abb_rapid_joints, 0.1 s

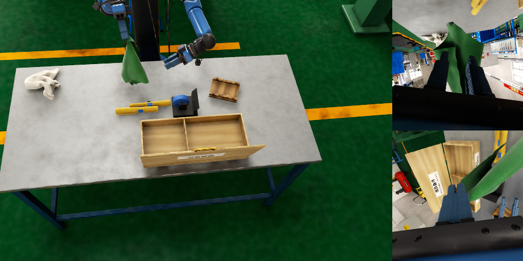R joints -15 12 143 -5 -112 -81, 501 -125 1263, 68 10 -73, -73 0 -68, 2. L joints 6 3 94 65 -89 -105, 486 54 1042, 15 -89 -42, 94 0 35, 30. Torso joints 836. Base. Camera 1534 -88 2312, -46 15 -88, 18 98 8
T_ROB_R: MoveAbsJ [-14.5,11.8,143.4,-4.9,-111.8,-81.1], vmax, fine, tool0;
T_ROB_R: g_MoveTo 1.9;
T_ROB_L: MoveAbsJ [5.8,2.6,93.5,64.6,-89.0,-105.2], vmax, fine, tool0;
T_ROB_L: g_MoveTo 29.7;
Set_torso [836.0];
Set_base [0.0,0.0,0.0];

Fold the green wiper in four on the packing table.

T_ROB_R: MoveAbsJ [-19.2,13.5,141.1,-16.4,-112.9,-82.2], vmax, fine, tool0;
T_ROB_R: g_MoveTo 0.0;
T_ROB_L: MoveAbsJ [5.5,3.2,92.9,64.6,-88.6,-105.1], vmax, fine, tool0;
Set_base [0.0,0.1,0.0];
